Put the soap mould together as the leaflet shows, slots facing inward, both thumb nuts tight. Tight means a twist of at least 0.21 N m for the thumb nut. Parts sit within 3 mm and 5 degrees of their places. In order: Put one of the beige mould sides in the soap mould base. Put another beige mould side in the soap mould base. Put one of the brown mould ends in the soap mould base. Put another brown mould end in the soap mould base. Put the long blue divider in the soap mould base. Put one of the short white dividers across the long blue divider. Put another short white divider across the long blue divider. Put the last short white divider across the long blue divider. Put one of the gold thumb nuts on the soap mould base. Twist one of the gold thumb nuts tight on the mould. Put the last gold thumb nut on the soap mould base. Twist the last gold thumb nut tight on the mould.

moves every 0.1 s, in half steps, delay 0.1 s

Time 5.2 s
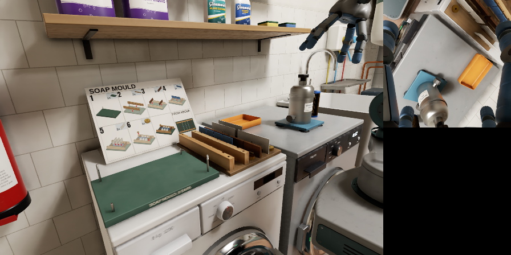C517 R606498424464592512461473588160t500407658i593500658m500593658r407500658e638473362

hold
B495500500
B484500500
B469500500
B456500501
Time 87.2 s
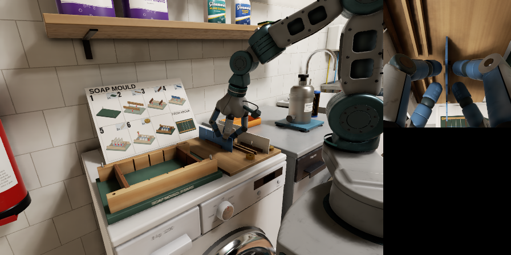C517 R521565421480595524404476517024t500478657i522500656m500521657r478500657e589471372

R500506500
Rt500499500
hold
hold
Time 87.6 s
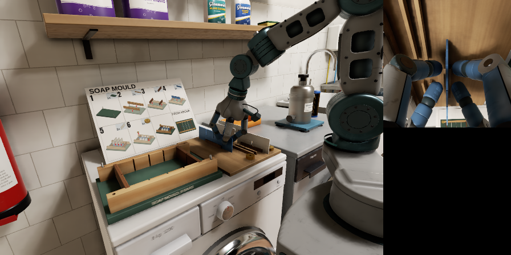C517 R521566421480595524405476517026t500477657i523500657m500522658r477500657e588471372

Rt500505500i495500500m500495500r505500500
hold
Rm500494500r505500500
Rt500505500i495500500m500494500r505500500
Rt500505500i495500500m500495500r505500500
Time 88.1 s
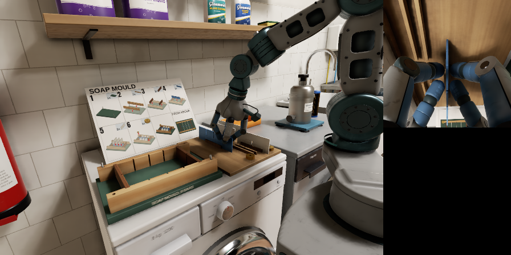C517 R521566421480595524405476517015t500482657i518500657m500517658r483500658e588471372

Rt500505500m500494500r505500500
Rt500505500i495500500m500494500r505500500
Rt500500499i495500500m500499499r501500500
Rt500501499i499500499m500497498r502500499
Rt500511494i485500491m500482489r517500490
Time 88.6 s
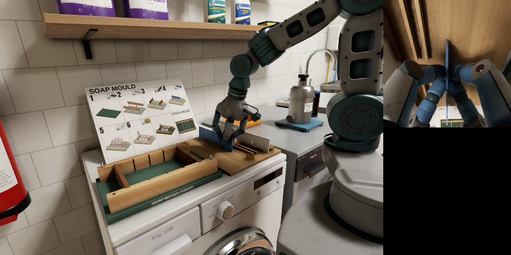C517 R521566421480595524405476517009t500486657i513500658m500514658r486500658e588471372

Rt500521488i472500480m500468479r531500479
Rt500526482i463500471m500461469r539500469
R500494500t500525483i465500472m500462470r537500471
R500484500t500524484
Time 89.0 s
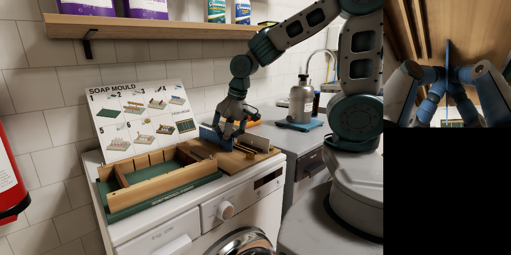C517 R521566421480595524405476517002t500489656i511500656m500511657r489500657e588471372

R498470498500498500500i466500473
R494456494500494498500
R483446487500484498500
R471440478498470496500
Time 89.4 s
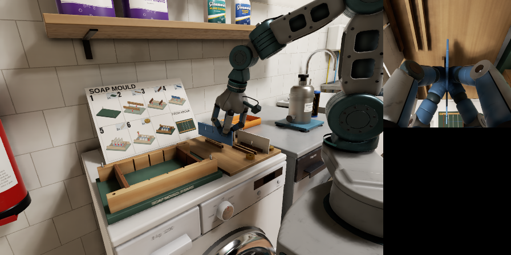C517 R520559420480595523404477514002t500489656i511500656m500511657r489500657e590470371

R460442468498458492500
R450450461498446492500
R439464454498436494500
R433482448498430494500
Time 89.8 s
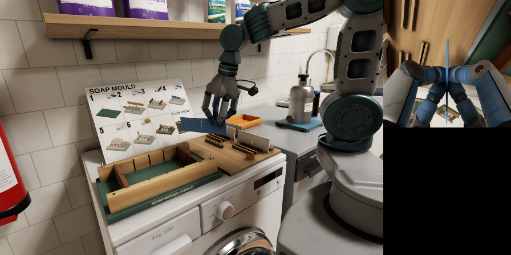C517 R509547411478597512405481474002t500489656i511500656m500511657r489500657e587470372

R428494444498426496500
R428498442496424500500
R430500444496426504500e451510523
R433500448498428506500
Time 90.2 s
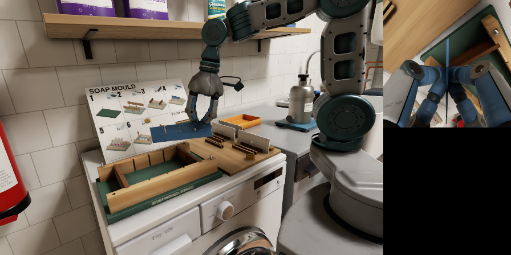C517 R495546400476597499428482433002t500489656i511500656m500511657r489500657e579471375

R439506452498434508500
R445514455499442510500
R458522465499454510500
R468526476498468508500
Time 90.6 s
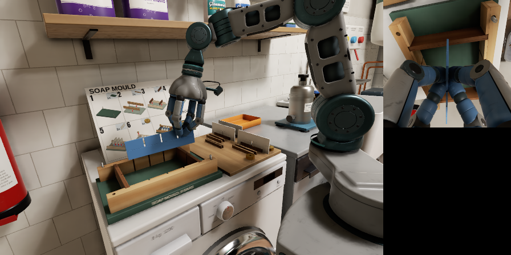C517 R482548389474596486471479407002t500489656i511500656m500511657r489500657e566474379

R481526485498480504500
R492520493
R500512498500498502500
hold
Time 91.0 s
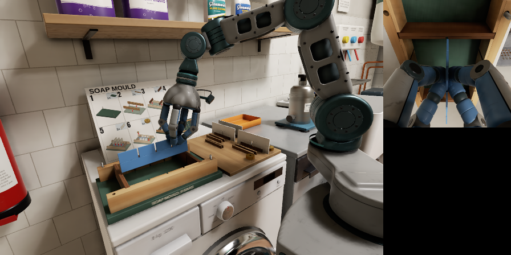C517 R479553387474595483480478405002t500489656i511500656m500511657r489500657e563475380

hold
hold
R500502500498500504500
R500504500
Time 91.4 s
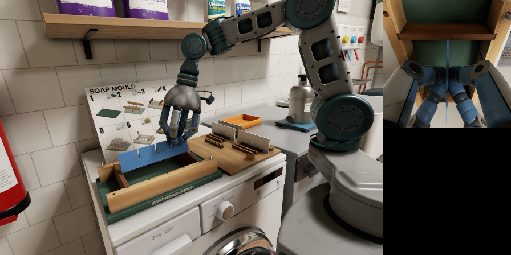C517 R479553387473595483481477405002t500489656i511500656m500511657r489500657e564475380

R500506500500498504500
R500510500
R500512500
R500510500
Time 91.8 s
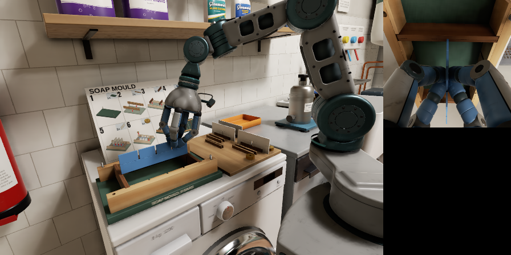C517 R479555387471594483482477404002t500489656i511500656m500511657r489500657e564475380

R500508500
R502508500t500523485m499463470r537500470
hold
hold
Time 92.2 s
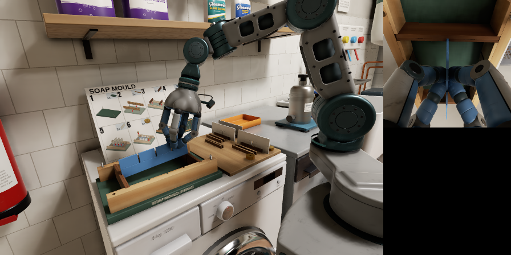C517 R479555387471594483482477404002t500489656i511500656m500511657r489500657e564475380

hold
R502502502
R502496502
R502492502
R500490500
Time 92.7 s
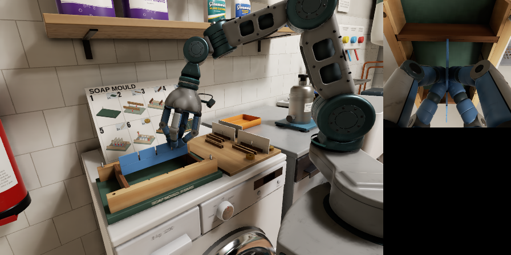C517 R479555387472594483482477404002t500489656i511500656m500511657r489500657e564475380

hold
hold
hold
R500500500498502500500
R500502500
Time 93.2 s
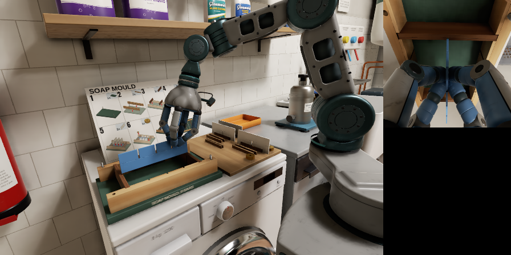C517 R479554387471594483482477404002t500489656i511500656m500511657r489500657e564475380

R498502502
R498504502
R500502502
R504502500
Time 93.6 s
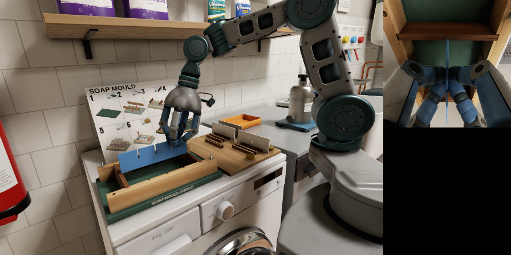C517 R479554387471594482481476405002t500489656i511500656m500511657r489500657e564475381

R504500498
R502500496
R500500496
R498500496
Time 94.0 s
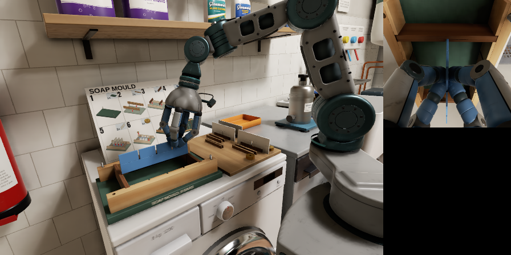C517 R479554387471594482481476405002t500489656i511500656m500511657r489500657e564475380

R496500498
R496500502
R498502504
R500502504t500522485m499463470
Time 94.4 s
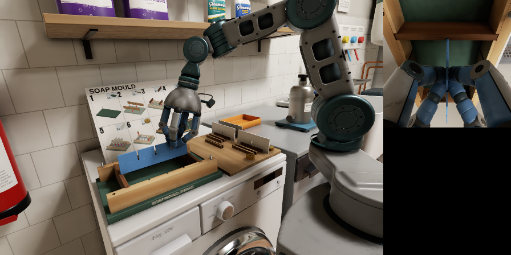C517 R479554386471594483481476405002t500489656i511500656m500511657r489500657e564475380

R502502502m499463470
R502504500m499463470
R502504498m499463470r537500469
R502504498m499463470
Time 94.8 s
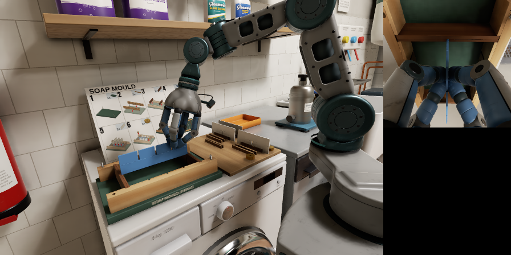C517 R479555387471594482481476405002t500489656i511500656m500511657r489500657e564475381

Rt500522486m499463470
Rm499463470
Rm499463470
Rm499463470
R500502500m499463470
R500508500m499463470
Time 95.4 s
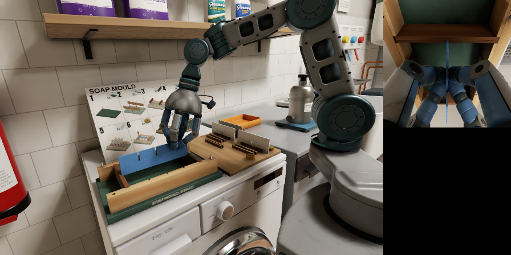C517 R479556387471594483481476405002t500489656i511500656m500511657r489500656e564475380

R500518500m499463470
R500528500m499463470
R500534502m499463470
R500530502m498463470
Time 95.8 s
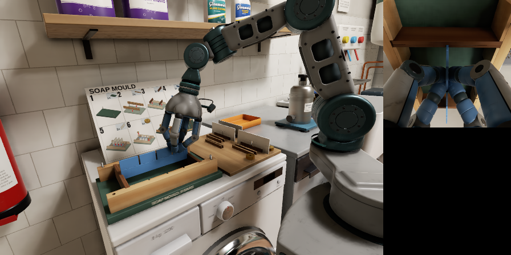C517 R479560387471594482481476405002t500489656i511500656m500511657r489500656e562475381

R502522500m498462470
R502512500i466501473m498462470
R500504500i466501473m498462470
Ri466501473m498463470
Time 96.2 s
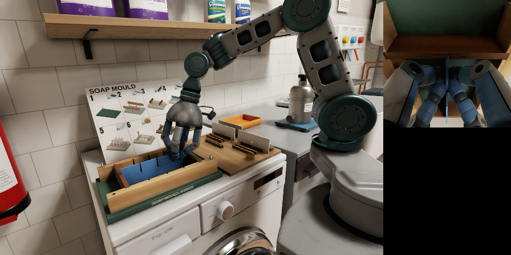C517 R479564387471594482481476405002t500489656i511500656m500511657r489500656e562476381

Ri466501473m498463470
Rt500517490i473501481m499470479r530501478
Rt500506497i490500495m499489494r511500494
Rt500499500i501500500m500501500r499500500
Rt500497500i503500500m500503500r497500500
Rt500495499i505500499m500505499r495500499
Rt500490500i510500500m500511499r490500499
Rt500488501i512500501m500512500r489500500
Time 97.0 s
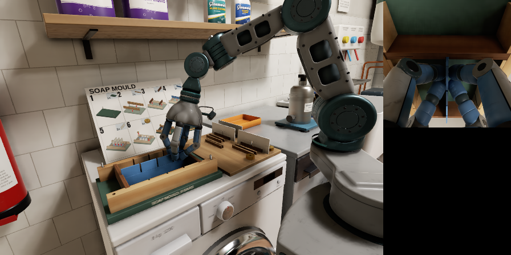C517 R479564387471594482481476405014t500483656i517500656m500517657r483500656e562476381

Rt500493501i507500501m500508500r492500501
R500498500t500498501i502500501m500502501r497500501
R500490500r500500501
R500478500
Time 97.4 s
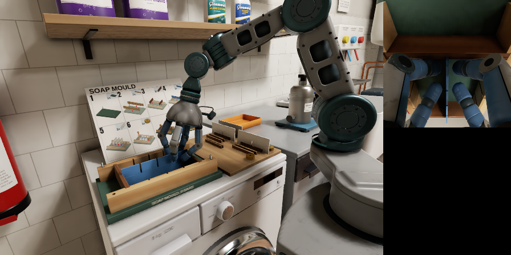C517 R479564387471594482481476405029t500476657i524500657m500524657r476500657e562476381

R502464500t500501500r501500500
R504456502500502500500
R518456507502512500500
R535462512504522498500
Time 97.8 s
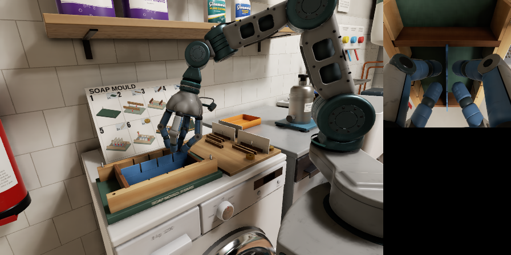C517 R480556387471594483479477405027t500477657i523500657m500523658r477500658e564475380

R555476519504534498500
R572490526506544500500
R588498531506554500500
R598498534504562500500
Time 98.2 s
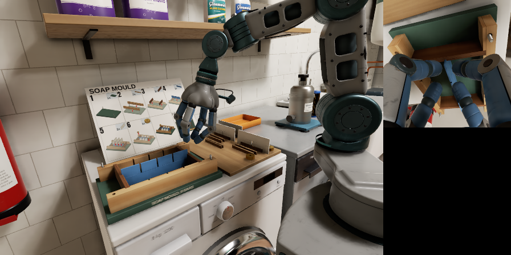C517 R493552392468595495453480414027t500477657i523500657m500523658r477500657e577472375

R607500538502566502500
R613500539500568502500
R615500541496570502500
R613500541494570502500
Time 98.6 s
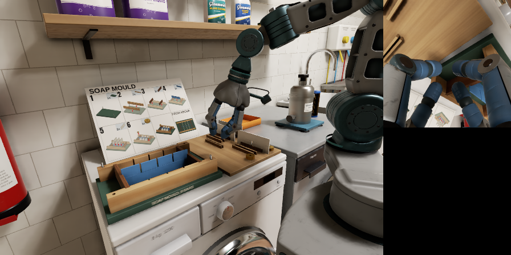C517 R519552402468594514415478452027t500477657i523500657m500523658r477500657e604471365

R607500542492566500500e560500458
R601502538492562500500
R590508533492554500500
R576516529492546500500
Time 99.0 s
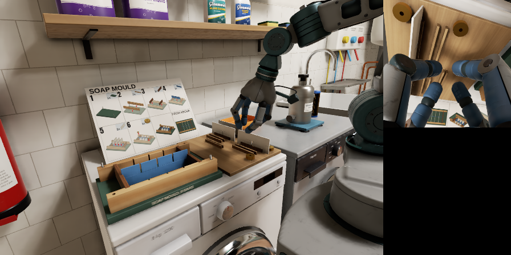C517 R541553410475594522403475497027t500477657i523500657m500523658r477500657e615472356

R557524523494536500500
R541528516496526498500
R521526509498514498500
R506518504
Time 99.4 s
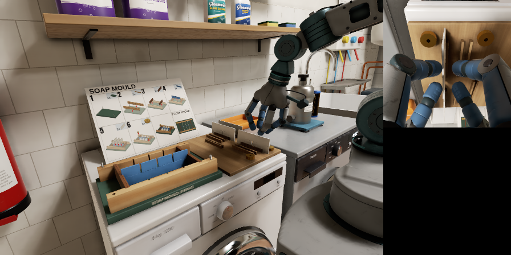C517 R551557413480595523405475517027t500477657i523500657m500523658r477500657e616472354

R502508500
hold
R498500500
hold
